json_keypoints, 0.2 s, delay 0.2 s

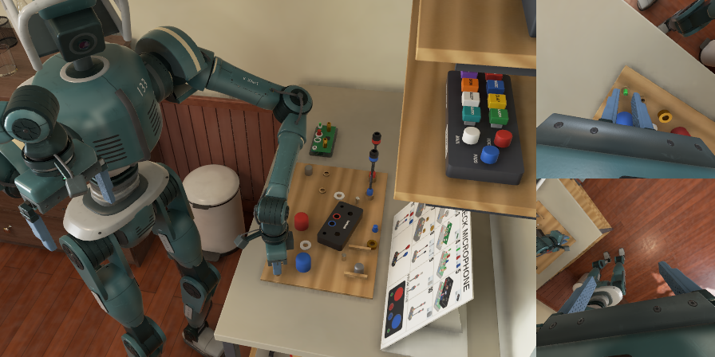R 321 -265 533, 0 0 -100, 0 -100 0, 110. L 407 118 44, 0 0 -100, -66 75 0, 22. Base. Camera 931 -518 1152, -46 55 -69, 80 59 -6
{"right": {"points": [321.0, -264.8, 653.5, 321.1, -199.6, 533.5, 321.0, -329.6, 533.4]}, "left": {"points": [407.6, 118.9, 163.7, 393.3, 134.1, 43.7, 421.1, 102.9, 43.7]}, "base": [0.0, 0.0, 0.000]}

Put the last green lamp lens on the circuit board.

{"right": {"points": [321.0, -264.6, 653.5, 321.1, -199.6, 533.5, 321.1, -329.6, 533.5]}, "left": {"points": [407.8, 120.1, 151.1, 393.6, 135.2, 31.0, 421.3, 104.0, 31.1]}}
